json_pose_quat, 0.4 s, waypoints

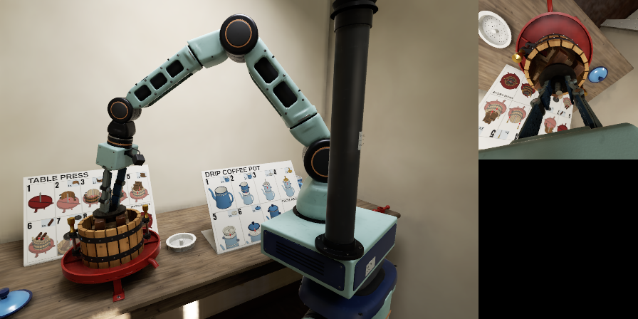R 498 384 225, 25 16 -96, -57 82 -1, 33. Base. Camera -274 579 481, 72 -67 -19, -68 -73 -1
{"arm": {"position": [0.498, 0.384, 0.225], "rotation": [0.143, -0.293, 0.944, 0.041], "gripper": 0.033}, "base": [0.000, 0.000, 0.000]}

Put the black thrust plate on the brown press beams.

{"arm": {"position": [0.497, 0.384, 0.224], "gripper": 0.058}}
